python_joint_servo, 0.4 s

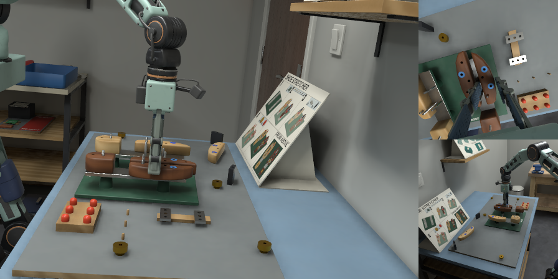R joints 34 58 -5 67 5 56 -40, 531 -380 901, 0 0 -100, 1 -100 0, 41. Torso joints 413. Base. Camera 541 -1418 1229, 10 96 -25, 99 -7 10
arm.servo_j([0.597, 1.009, -0.092, 1.168, 0.093, 0.973, -0.705])
arm.gripper.move(0.041)
torso.move(0.413)
base.move(0.000, 0.000, 0.000)

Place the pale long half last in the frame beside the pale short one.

arm.servo_j([0.570, 0.974, -0.106, 1.176, 0.102, 1.001, -0.639])
